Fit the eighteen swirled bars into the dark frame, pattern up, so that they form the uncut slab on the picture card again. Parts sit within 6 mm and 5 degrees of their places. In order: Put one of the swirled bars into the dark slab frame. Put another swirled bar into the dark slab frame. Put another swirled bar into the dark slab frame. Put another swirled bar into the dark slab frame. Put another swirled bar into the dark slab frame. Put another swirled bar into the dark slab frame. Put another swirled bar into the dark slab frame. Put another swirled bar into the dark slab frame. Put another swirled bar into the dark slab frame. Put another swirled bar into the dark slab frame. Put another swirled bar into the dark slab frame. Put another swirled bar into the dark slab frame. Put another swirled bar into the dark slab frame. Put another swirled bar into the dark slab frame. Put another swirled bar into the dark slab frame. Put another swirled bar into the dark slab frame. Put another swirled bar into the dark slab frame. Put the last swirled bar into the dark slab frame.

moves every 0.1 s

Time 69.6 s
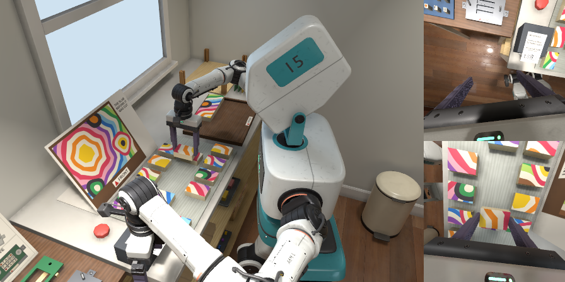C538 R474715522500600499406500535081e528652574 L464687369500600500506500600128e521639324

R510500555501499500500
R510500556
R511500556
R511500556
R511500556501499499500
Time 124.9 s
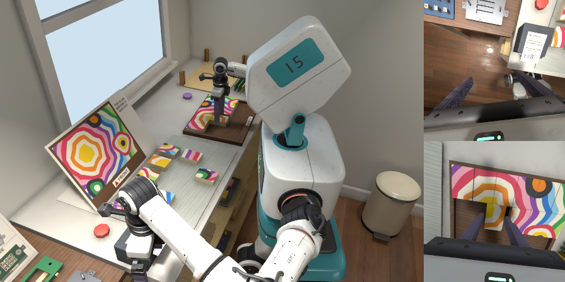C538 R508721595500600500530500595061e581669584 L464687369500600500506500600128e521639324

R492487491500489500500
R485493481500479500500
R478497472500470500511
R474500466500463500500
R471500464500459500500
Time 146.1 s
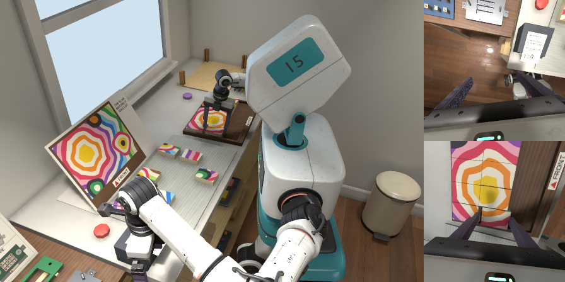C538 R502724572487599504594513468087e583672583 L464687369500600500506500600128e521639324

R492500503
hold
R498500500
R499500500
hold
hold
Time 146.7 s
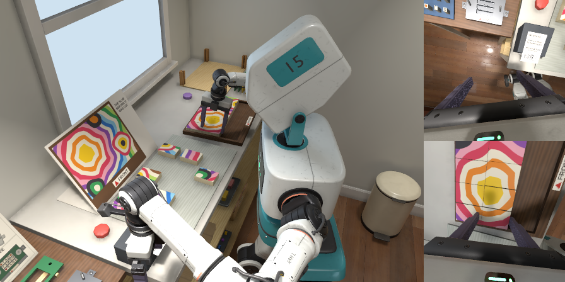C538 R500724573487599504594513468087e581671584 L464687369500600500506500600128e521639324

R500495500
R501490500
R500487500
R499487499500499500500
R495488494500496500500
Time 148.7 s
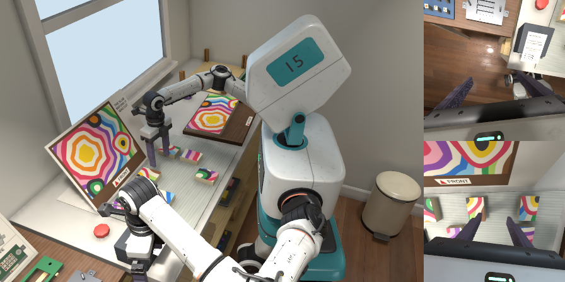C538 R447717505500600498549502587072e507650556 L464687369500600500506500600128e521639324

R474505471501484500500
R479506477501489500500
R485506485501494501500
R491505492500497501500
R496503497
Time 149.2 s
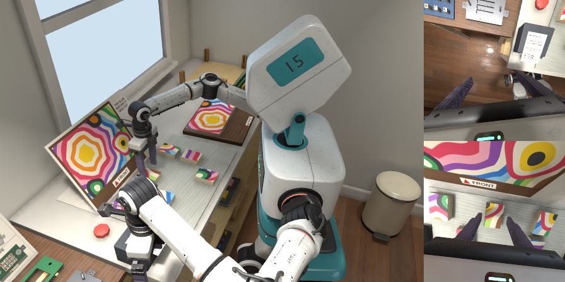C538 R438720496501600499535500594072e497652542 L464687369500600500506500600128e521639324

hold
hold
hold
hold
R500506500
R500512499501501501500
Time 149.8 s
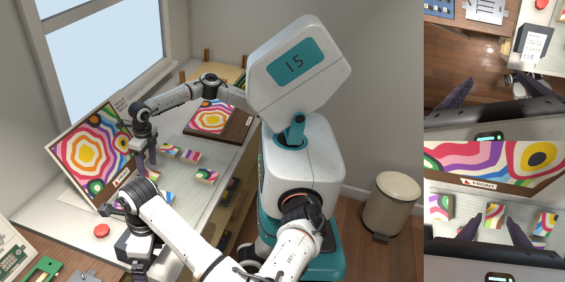C538 R438720496500600499535501594072e497652542 L464687369500600500506500600128e521639324

R500514499
R501511499
R500508500
R500506501500500500460
R500503500500500500460
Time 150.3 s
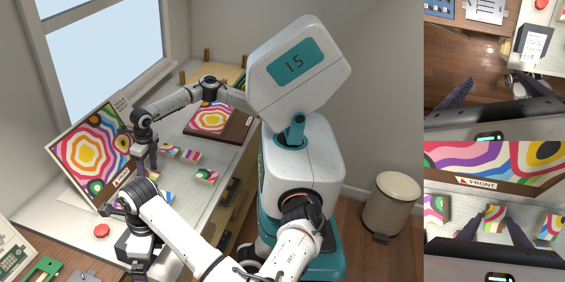C538 R438726495500600500536500593072e497655542 L464687369500600500506500600128e521639324

R500501500500500500460
hold
R500500500500500500460
R500500500500500500490
R500500500500500500490
R500500500500500500490
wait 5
R500495500
R501488500
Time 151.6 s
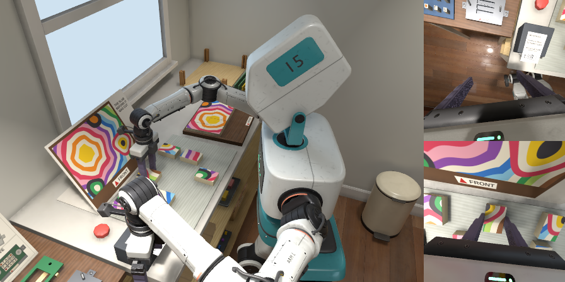C538 R438726495500600500536500593055e497654542 L464687369500600500506500600128e521639324

R502480502
R504476505
R511479514
R518485523
R526492534500499499500
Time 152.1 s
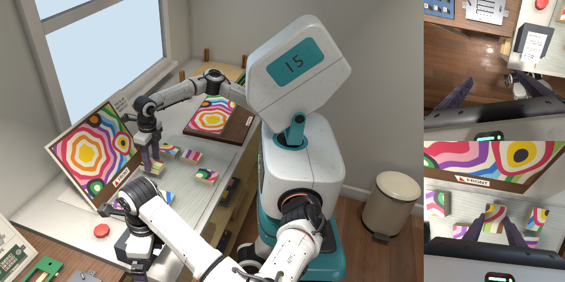C538 R443716501499600500536500593055e502650549 L464687369500600500506500600128e521639324

R532497541
R537499547e539500542
R539500550
R541500552
R541500552500499499500
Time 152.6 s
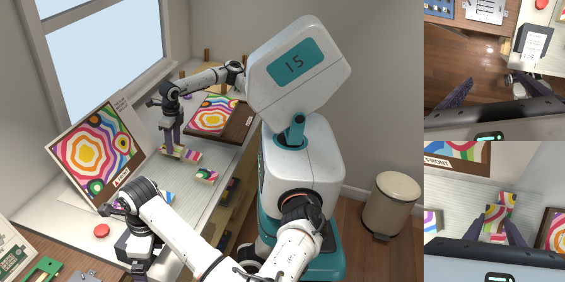C538 R463715527499600500535500594055e524652572 L464687369500600500506500600128e521639324

R540500552
R540500552
R541499552
R541499552
R541500553
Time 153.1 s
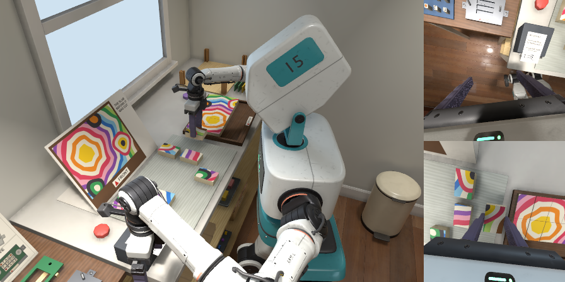C538 R484715556499600500534501594055e554660584 L464687369500600500506500600128e521639324

R540500553500499499500
R540500553
R541500552
R541500552501500499500e536519494
R540500553e529516494
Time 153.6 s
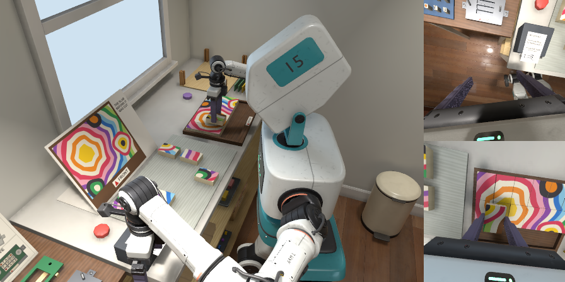C538 R506715584499600500533501594055e579670584 L464687369500600500506500600128e521639324

R540500552500499499500e529507493
R541500553e528494493
R541500553e526486493
R540500552e521482494
R537499549e514480495 Le500500500
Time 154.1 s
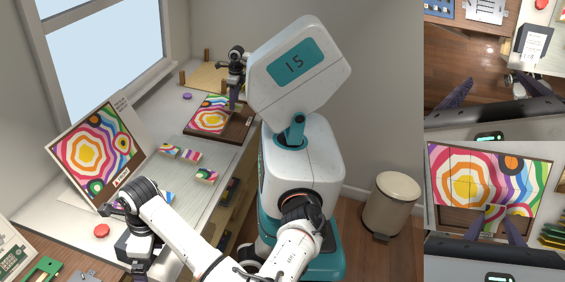C538 R528715612500600499532501595055e593667580 L464687369500600500506500600128e521639324

R533499544
R527501537501499499500
R521502529
R514502520
R508501512
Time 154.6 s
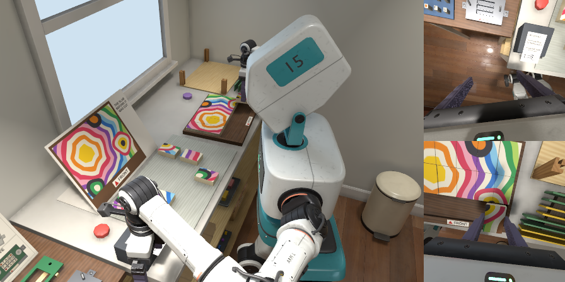C538 R542716630500600499532501595055e594663580 L464687369500600500506500600128e521639324

R503500506501500500500
R501500502
hold
hold
R500507500
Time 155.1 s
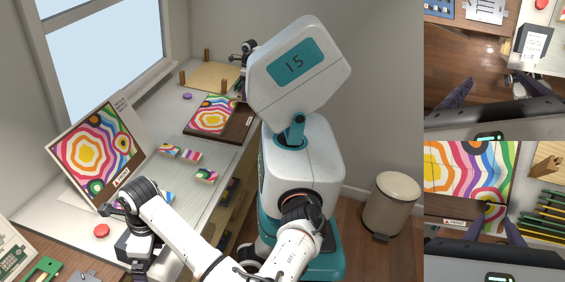C538 R543716632500600500532500595055e594663580 L464687369500600500506500600128e521639324

R500514500
R499515500
R499513500
R500512501
R501511502
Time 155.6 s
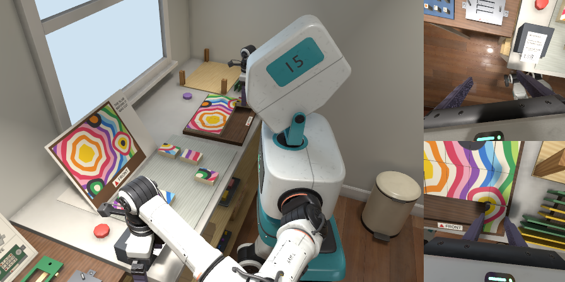C538 R542723632500600500531500595055e595664580 L464687369500600500506500600128e521639324

R501508502
R500505501
R500503500
R500502500500500500517
hold
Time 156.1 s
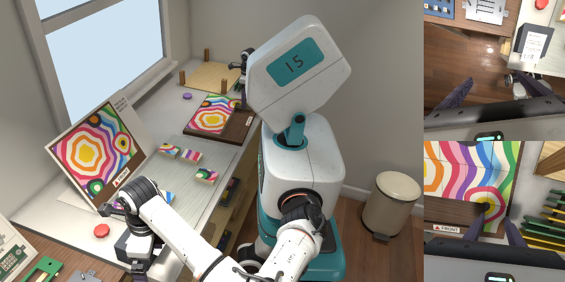C538 R542726633500600500532500595055e595664579 L464687369500600500506500600128e521639324

hold
hold
hold
hold
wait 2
R500495500
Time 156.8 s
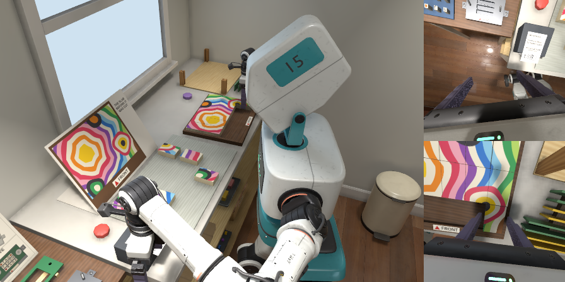C538 R543726633500600500532500595072e595664579 L464687369500600500506500600128e521639324

R500490500
R500486500e498501501
R499484499e498502501
R494485494
R488489487
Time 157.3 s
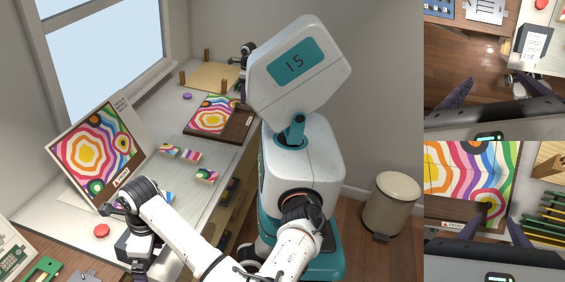C538 R541719631500600500532500595072e594664580 L464687369500600500506500600128e521639324

R478494477500501500500
R469497467
R463499459500501500500
R459500456e487502505
R457500454499502500500e481504507
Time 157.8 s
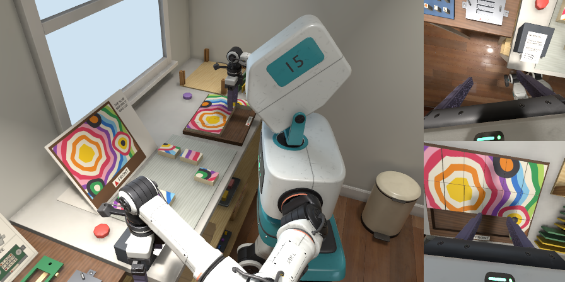C538 R522718611500600501533499594072e591664581 L464687369500600500506500600128e521639324

R457500454e476503508
R458500454499501500500
R458500454500501500500
R457500454
R457500454499501501500
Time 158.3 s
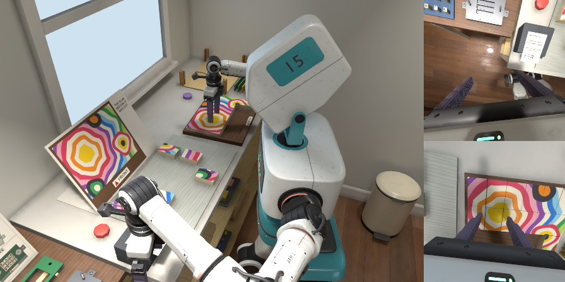C538 R499717585501600501536499593072e575664585 L464687369500600500506500600128e521639324

R458500454499502501500
R458500454
R457500454500501500500
R457500454
R458500454499501501500
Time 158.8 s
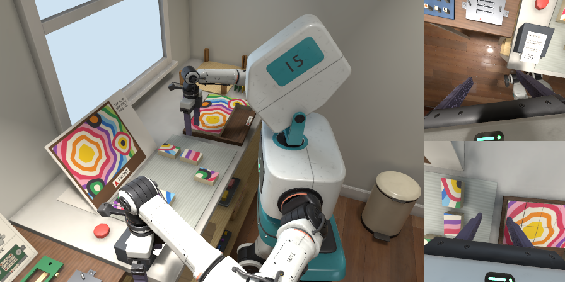C538 R476717559501600500538499593072e548665583 L464687369500600500506500600128e521639324

R459500455499502501500e451498485 Le500501500
R461501458
R465501462
R472503469500501501500
R478504476
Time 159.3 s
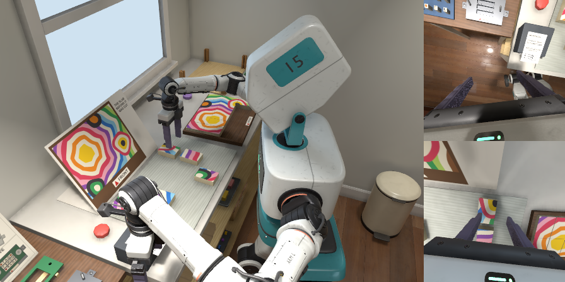C538 R458718539501600500540499592072e524665573 L464687369500600500506500600128e521639324

R484504484
R490503490
R496502496
R499501499
hold
hold
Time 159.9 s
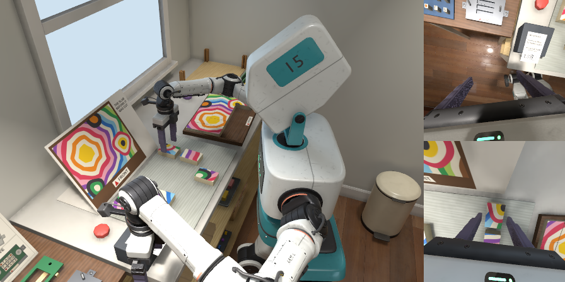C538 R454720535500600500540500592072e519666570 L464687369500600500506500600128e521639324

R500506501
R501512501
R501517500
R500517500
R500513500
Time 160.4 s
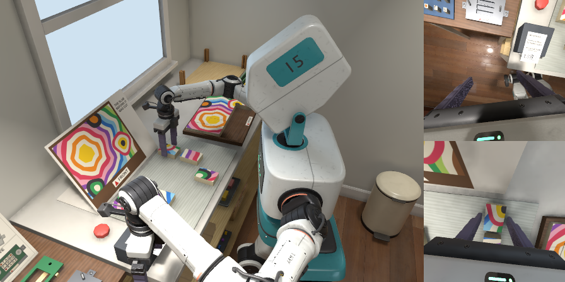C538 R454726535500600500540500592072e520668570 L464687369500600500506500600128e521639324

R500508500500500500460
R500503500500500500460
R500501500500500500460
hold
R500500500500500500460
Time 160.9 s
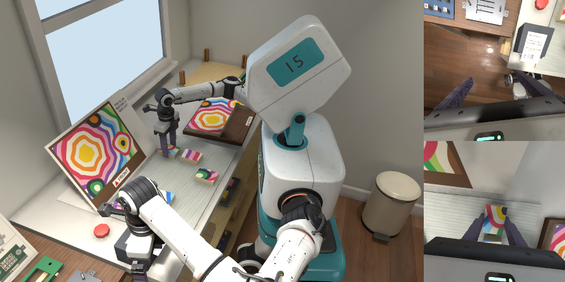C538 R454728535500600500540500592055e520669570 L464687369500600500506500600128e521639324

R500500500500500500490
R500500500500500500490
R500500500500500500490
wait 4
R500495500
R500488500
R502480501
R505477504
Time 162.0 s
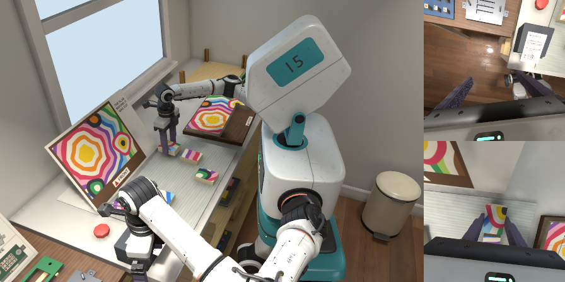C538 R455722535500600500540500592055e520667570 L464687369500600500506500600128e521639324

R512480511
R519485519500499500500
R527492527
R534496532500499500500
R539499537500499499500
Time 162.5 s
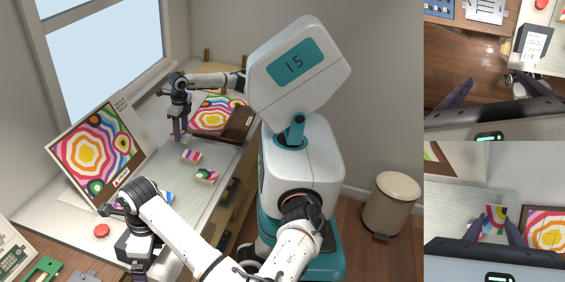C538 R468717549499600500539500592055e533665578 L464687369500600500506500600128e521639324

R542500540500499499500
R543500541500498499500
R543499541
R543499540500499499500
R543500540500499499500
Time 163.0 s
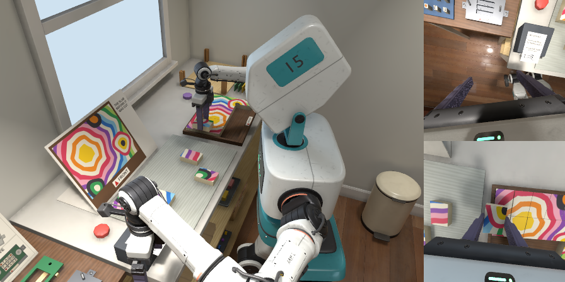C538 R492717571500600500536500593055e561665585 L464687369500600500506500600128e521639324

R542500541
R542500541500499500500
R542500541500498500500e542500494
R543499541e537503492
R543499541500499499500
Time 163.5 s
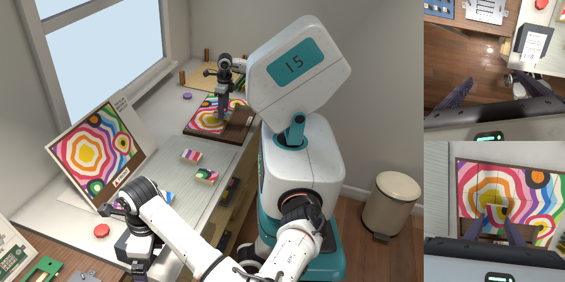C538 R515717594500600499534501594055e586664583 L464687369500600500506500600128e521639324

R542500540501499499500
R539500537501499500500
R535500533501499500500
R529501527
R522501522500499499500e507502497
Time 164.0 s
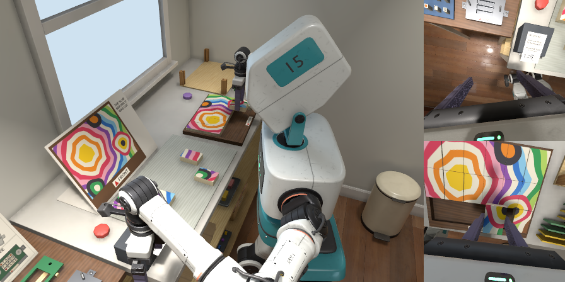C538 R534717612500600500532500595055e599663578 L464687369500600500506500600128e521639324

R515501515
R509501509
R504500504501500500500
hold
hold
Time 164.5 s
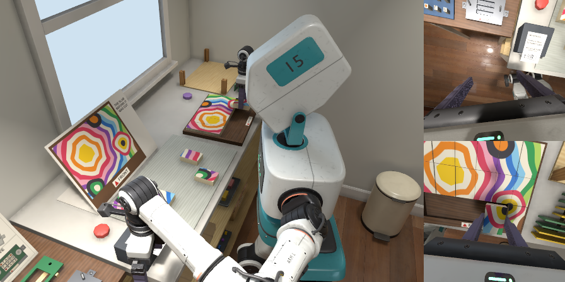C538 R537718616500600500532500595055e600664577 L464687369500600500506500600128e521639324

R500507499
R501514499501500500500
R500515500
R499513500
R499513500
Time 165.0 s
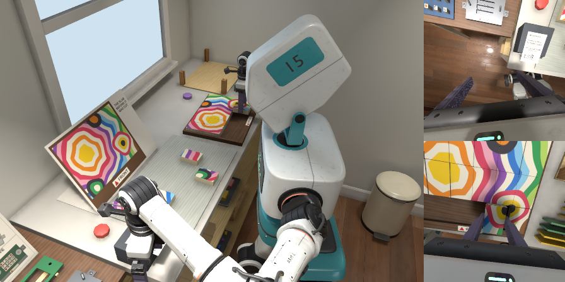C538 R537724616500600501532499595055e601664577 L464687369500600500506500600128e521639324

R500512500
R500508500
R500505500
hold
R500501500500500500510
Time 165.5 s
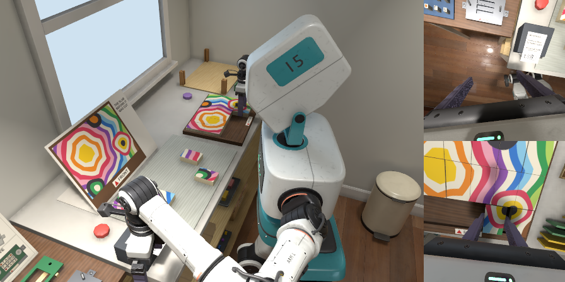C538 R537728616500600501532499595055e601664577 L464687369500600500506500600128e521639324

R500500500500500500506
hold
hold
hold
hold
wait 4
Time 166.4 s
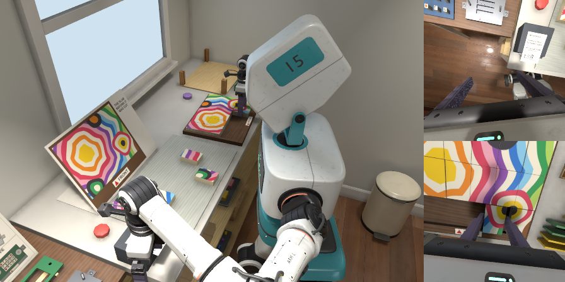C538 R537728616500600501532499595061e601664577 L464687369500600500506500600128e521639324

R499496499
R499490499e500503500
R500483499
R499479499
R496482493
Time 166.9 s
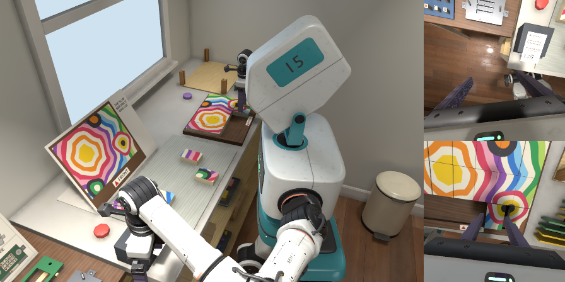C538 R537720615500600501532499595061e601664577 L464687369500600500506500600128e521639324

R492488486
R485494473
R478497461500500500511e497503502
R474499453e492504504
R471500449
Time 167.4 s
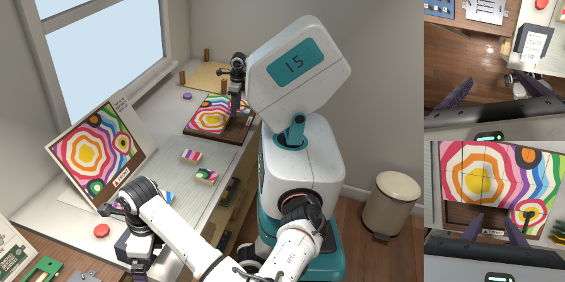C538 R526718596500600502532498595063e599665578 L464687369500600500506500600128e521639324

R470500446
R470500445
R470501446
R469501446
R469500446498501501500
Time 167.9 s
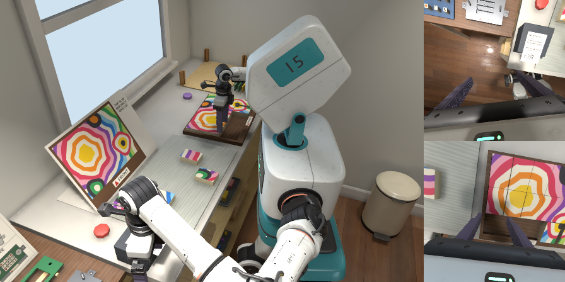C538 R510718566500600501532499595072e583664583 L464687369500600500506500600128e521639324

R469500446
R470500446
R470500446
R470500446e438500495 Le500499500
R469500446e437498489
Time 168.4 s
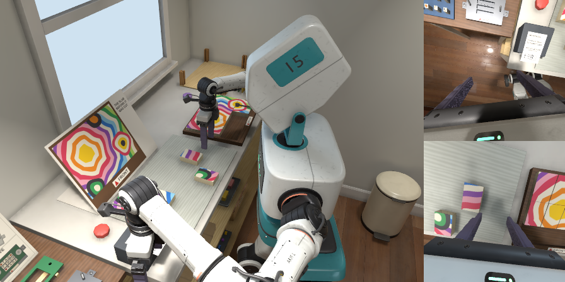C538 R494718536500600501532499595072e553665584 L464687369500600500506500600128e521639324

R469499446e437499483
R470500446e439500477
R469500446e442499472
R469500446e445498466
R470500446e450496463
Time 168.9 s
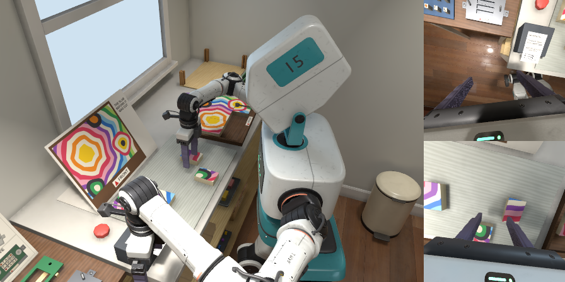C538 R477718506501600501533499595072e519664570 L464687369500600500506500600128e521639324

R470500446e454497459
R469500447
R470501447
R472501451
R475501456
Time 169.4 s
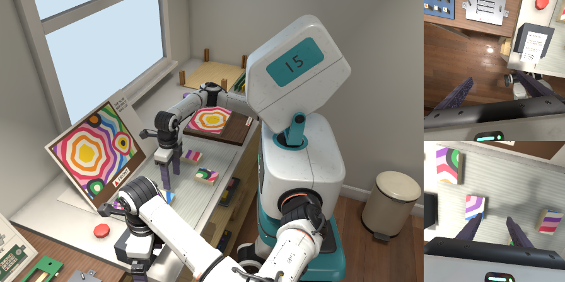C538 R462718477501600500533499594072e498663545 L464687369500600500506500600128e521639324

R479502464
R483504472
R488504482499501501500
R492503489
R496502495
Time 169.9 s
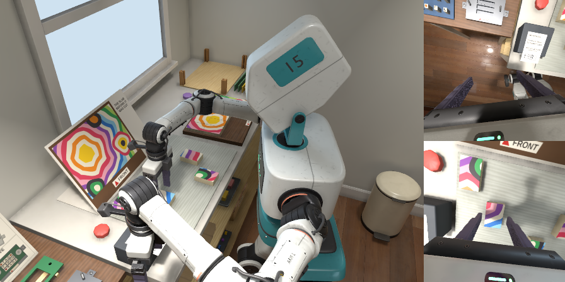C538 R455720466500600500534500594072e492663531 L464687369500600500506500600128e521639324

hold
hold
hold
R500506501500499500500
R500512501
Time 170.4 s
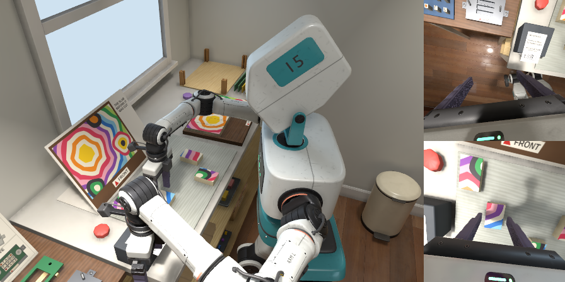C538 R455722466500600500533500594072e491664531 L464687369500600500506500600128e521639324

R500516501
R500516500
R500513500
R499507500500500500460
R500503500500500500460
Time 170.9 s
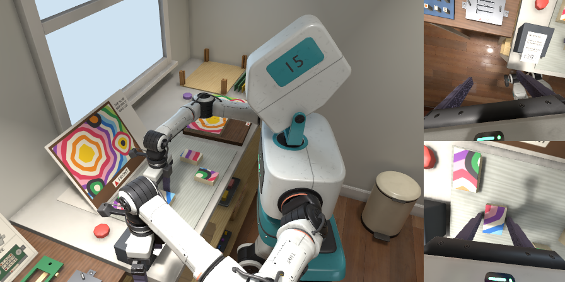C538 R455728466500600500533500594072e492667531 L464687369500600500506500600128e521639324

R500501500500500500460
hold
R500500500500500500460
R500500500500500500490
R500500500500500500490
R500500500500500500490
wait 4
R500494500
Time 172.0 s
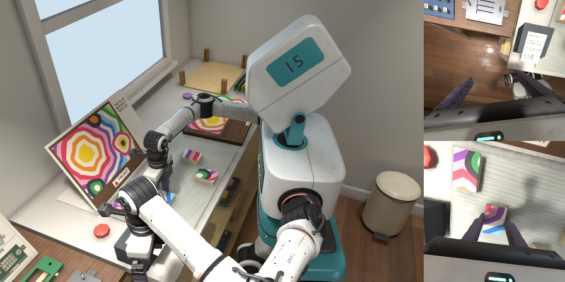C538 R455728466500600500533500595055e492667531 L464687369500600500506500600128e521639324

R501488500
R502481502
R503477506
R508479515
R515485525
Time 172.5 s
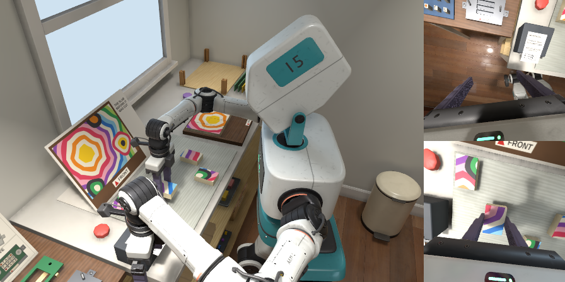C538 R458718471499600500533500595055e493663534 L464687368500600500506500600128e521639324

R521491536
R526497544
R530500550
R532500554
R533500555
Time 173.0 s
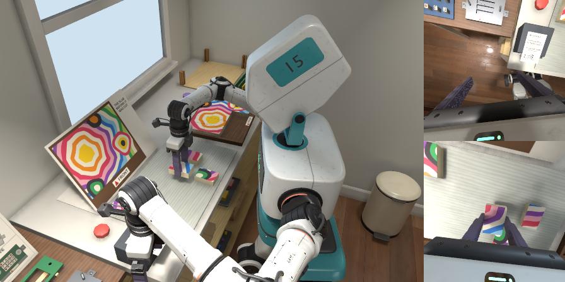C538 R473717497499600499533501595055e507664559 L464687369500600500506500600128e521639324

R533500555
R533500556
R533500556
R533500555
R533500555
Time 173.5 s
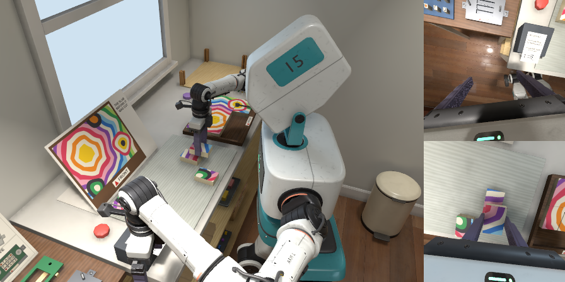C538 R490717527499600499533501595055e537665580 L464687369500600500506500600128e521639324

R533500556
R533500556
R532499555501499499500
R532499555
R533500555e556500494
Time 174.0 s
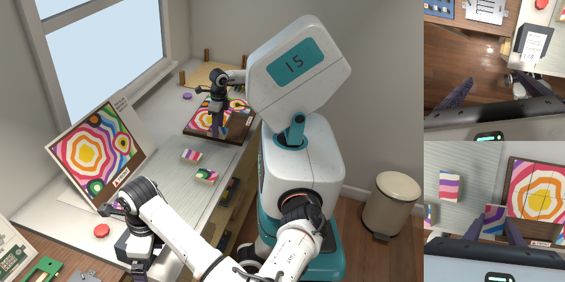C538 R508717558500600500532500595055e573664585 L464687369500600500506500600128e521639324

R533500555e551503491
R533500555
R532500555
R530500551
R526500545e521501491
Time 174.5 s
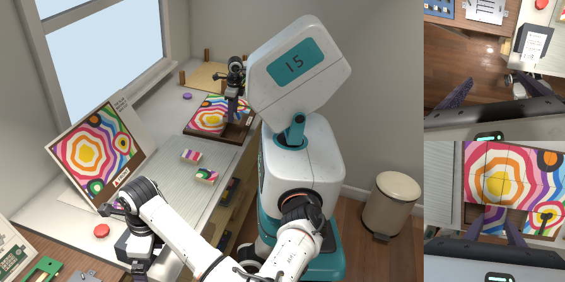C538 R525717587500600500532500595055e597664579 L464687369500600500506500600128e521639324

R521501538e512502494
R516502530e508501496
R511502520
R507501512
hold
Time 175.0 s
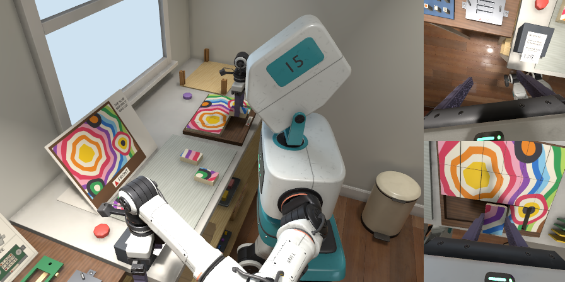C538 R532718599500600500532500595055e602665576 L464687369500600500506500600128e521639324

hold
R500499500
hold
R500501500
R499507500
R499513500499499500500
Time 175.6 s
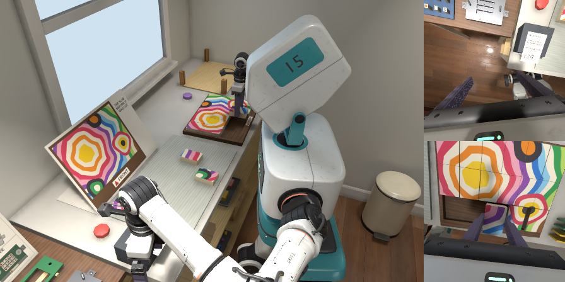C538 R532719599500600500532500595055e602664576 L464687369500600500506500600128e521639324

R499515500
R499514500
R500512501
R501511503
R502508504
